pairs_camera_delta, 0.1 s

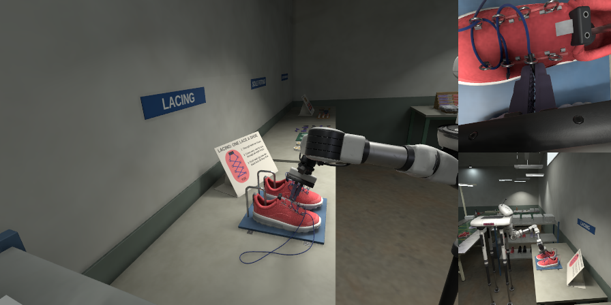R 275 195 998, -36 93 11, -91 -38 19, 4. Base. Camera 639, -9 -94 -32

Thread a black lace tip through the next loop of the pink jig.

position x=+0 y=+0 z=+0 rotation rx=+0.0 ry=+0.1 rz=+0.0 grip=-4 | base forward=+0 left=+0 turn_left=+0.0
